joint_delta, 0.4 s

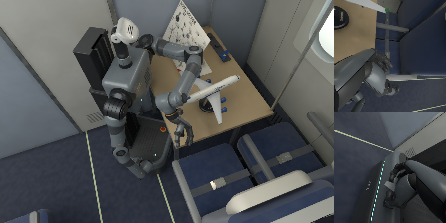R joints -8 20 -33 32 -122 60 -9, 53 -222 245, -2 22 -98, -97 24 7, 14, tips 18 25 107, 26 67 109, 6 44 75, -13 40 66. L joints 98 11 -61 86 -114 85 -15, 420 -291 965, 16 -80 -58, -57 -55 61, 50, tips 17 -13 124, 27 -80 125, 6 -80 124, -13 -40 67. Torso joints 490. Base. Camera 530 -736 1939, -20 51 -84, 96 27 -6

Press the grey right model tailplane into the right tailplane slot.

R500500500499500500500493t500504500i500492500m500500500r500500500 Lt500500500i500500500m500500500r500500500 B500500500
